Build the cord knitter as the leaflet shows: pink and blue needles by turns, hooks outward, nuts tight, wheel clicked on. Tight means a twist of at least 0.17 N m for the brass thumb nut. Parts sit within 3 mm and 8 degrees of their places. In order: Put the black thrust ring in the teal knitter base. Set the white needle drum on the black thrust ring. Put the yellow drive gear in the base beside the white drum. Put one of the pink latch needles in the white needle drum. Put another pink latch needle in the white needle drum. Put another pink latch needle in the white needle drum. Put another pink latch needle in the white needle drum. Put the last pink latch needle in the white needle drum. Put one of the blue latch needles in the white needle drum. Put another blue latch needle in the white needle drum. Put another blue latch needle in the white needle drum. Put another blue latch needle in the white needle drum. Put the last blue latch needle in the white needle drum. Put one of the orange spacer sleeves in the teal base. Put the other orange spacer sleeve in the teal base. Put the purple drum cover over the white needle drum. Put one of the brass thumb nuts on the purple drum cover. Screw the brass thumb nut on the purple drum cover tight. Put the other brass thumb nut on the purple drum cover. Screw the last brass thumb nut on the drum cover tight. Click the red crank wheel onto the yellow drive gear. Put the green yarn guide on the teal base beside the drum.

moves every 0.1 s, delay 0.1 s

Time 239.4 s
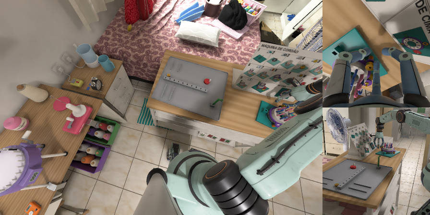C569 R692660326501600503600499500033t500476647i521512647m478513647e621577277

R500501489
R504500492m497498501
R505500493m493499502
R504501492m491499502
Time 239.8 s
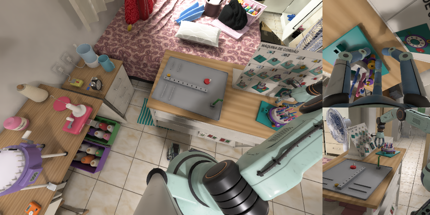C569 R692660323501600503600499500029t500476647i521512647m487515645e621573276

R502501491m490498502
R500500492m490497502
R498500492m491496502
R497500492m491494502
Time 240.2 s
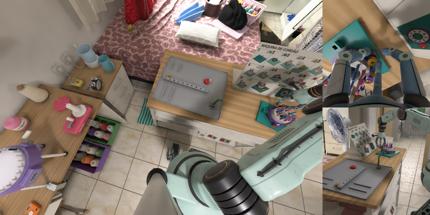C569 R693660321501600503600499500034t500476647i521512647m481518646e621572275

R501500491m493492501
R505500493m496490499
R509500506m500494499
R507501519m502498499
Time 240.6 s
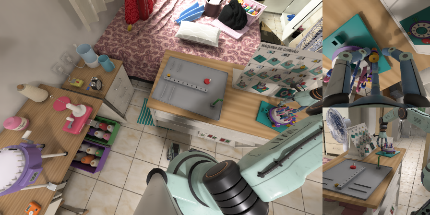C569 R694660318501600503600499500035t500476647i521512647m473509647e622571273

R496501522m505503500
R486500518m505501499
R486499505m505500499
R493500493
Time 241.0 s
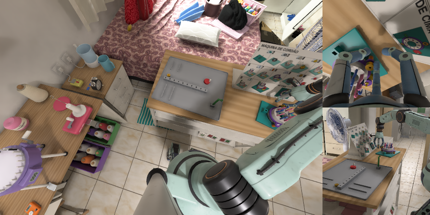C569 R692660326501600503600499500034t500476647i521512647m478516647e621577277

R500501490m501495499
R503501492m496493500
R504500493m493493501
R503501493m492494501
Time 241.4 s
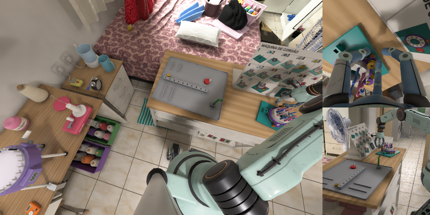C569 R692660323501600503600499500031t500476647i521512647m485515645e621573276

R502501492m493496501
R500501491m492496502
R498500491m491495502
R497500491m491495502
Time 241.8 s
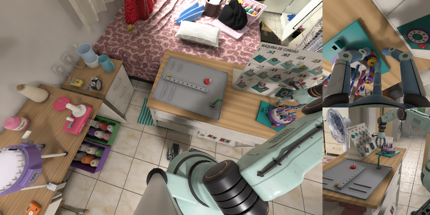C569 R693660321501600503600499500032t500476647i521512647m483516646e621573275

R500500491m492493501
R505501493m495491499
R509500506m499494499
R507501518m503500499
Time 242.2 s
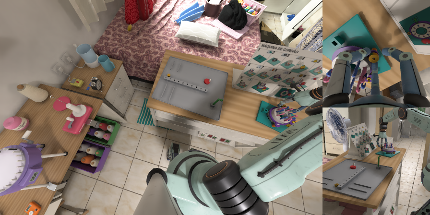C569 R694660318501600503600499500035t500476647i521512647m474509647e622571274

R496501522m505503500
R486500518m505501499
R486499505m505500499
R493500493
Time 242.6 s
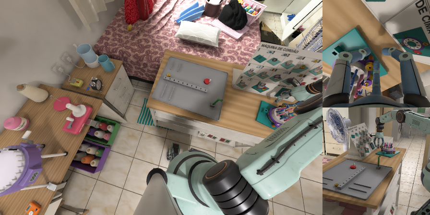C569 R691660326501600503600499500033t500476647i521512647m478513647e621578277

R500500490
R504500492m497498501
R505500492m493496502
R504501492m491497502
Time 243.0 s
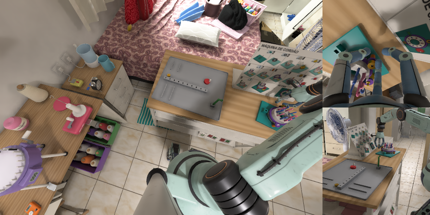C569 R692660323501600503600499500029t500476647i521512647m487514645e621573276

R502501492m489496502
R500501491m489498502
R498501491m489497502
R497500491m490496502
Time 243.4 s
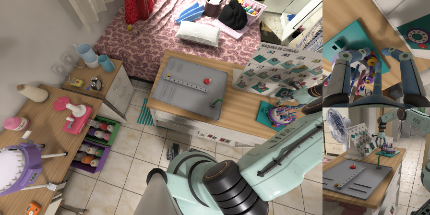C569 R693660321501600503600499500033t500476647i521512647m483517646e621573275

R500500491m492494501
R505500493m495491500
R510500506m500495499
R509501517m503498499
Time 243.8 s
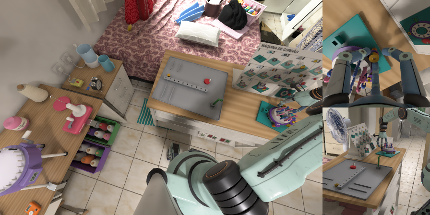C569 R694660318501600503600499500036t500476647i521512647m473511647e622571273

R505501514m505502499
R501500505m505502500
hold
R500500500m502501500
